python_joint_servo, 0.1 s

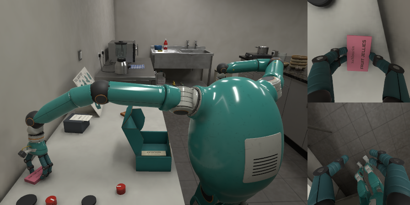R joints 94 76 -79 121 -90 84 16, 418 -250 125, 12 -10 -99, -65 -76 0, 50, tips 0 -34 145, 12 33 147, -12 33 147. L joints 63 103 -122 47 -33 58 -11, 149 833 19, -12 10 -99, 65 76 0, 50, tips 0 33 145, 12 -34 146, -12 -34 146. Torso joints 477. Base. Camera -729 646 636, 87 -33 -36, -34 -94 2
right.servo_j([1.642, 1.332, -1.372, 2.117, -1.577, 1.472, 0.285])
right.gripper.move(0.050)
right.move_thumb(0.000, -0.034, 0.145)
right.move_index(0.012, 0.033, 0.147)
right.move_middle(-0.012, 0.033, 0.147)
left.servo_j([1.103, 1.793, -2.126, 0.816, -0.573, 1.014, -0.200])
left.gripper.move(0.050)
left.move_thumb(0.000, 0.033, 0.145)
left.move_index(0.012, -0.034, 0.146)
left.move_middle(-0.012, -0.034, 0.146)
torso.move(0.477)
base.move(0.000, 0.000, 0.000)

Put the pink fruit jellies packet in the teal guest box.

right.servo_j([1.641, 1.334, -1.372, 2.118, -1.576, 1.471, 0.285])
right.move_index(0.012, 0.034, 0.147)
left.servo_j([1.142, 1.825, -2.114, 0.840, -0.629, 1.029, -0.177])
left.gripper.move(0.035)
left.move_thumb(0.000, 0.017, 0.141)
left.move_index(0.012, -0.020, 0.144)
left.move_middle(-0.012, -0.020, 0.144)
